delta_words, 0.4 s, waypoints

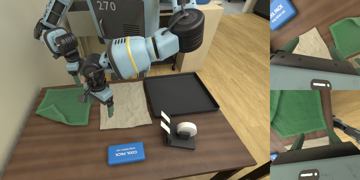R -304 506 606, 0 100 1, -7 -1 100, 75. L -154 492 391, -7 100 -4, -80 -3 59, 104. Base. Camera 623, -1 70 71, 100 2 0

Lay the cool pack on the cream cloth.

R right 93 down 28 away 47 ccw 2 close 23 L right 70 down 26 near 78 tipnear 4 cw 25 tipleft 4 close 4 B500500500
